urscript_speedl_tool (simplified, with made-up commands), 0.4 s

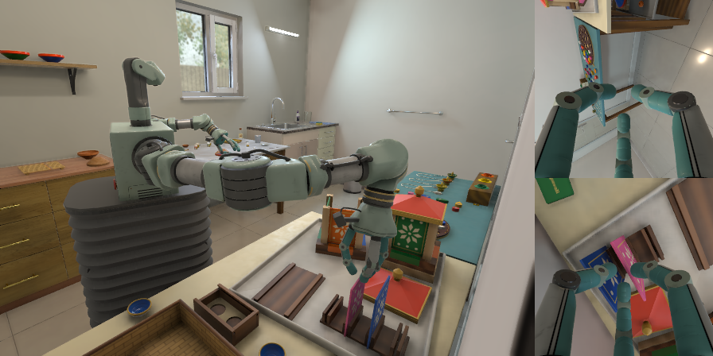R 206 365 510, -14 98 -16, 11 17 98, 20, tips 0 -18 146, 16 9 146, -15 9 147. L -173 301 1452, 71 57 -41, -67 73 -15, 32, tips 0 19 146, 17 -10 146, -29 -17 146. Base. Camera 521, 0 30 96, 100 -1 0

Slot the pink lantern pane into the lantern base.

right: speedl(in_tool([-0.002, 0.009, 0.050, 0.00, 0.00, 0.00]), a=5)
right: rq_move(242)
right: set_thumb([0.000, 0.015, 0.000])
right: set_index([-0.013, -0.007, 0.000])
right: set_middle([0.016, -0.008, 0.001])
left: speedl(in_tool([0.000, 0.000, 0.000, 0.00, 0.00, 0.00]), a=5)
left: rq_move(196)
left: set_thumb([0.000, 0.000, 0.000])
left: set_index([0.000, 0.000, 0.000])
left: set_middle([0.000, 0.000, 0.000])
set_base([0.000, 0.000, 0.000])
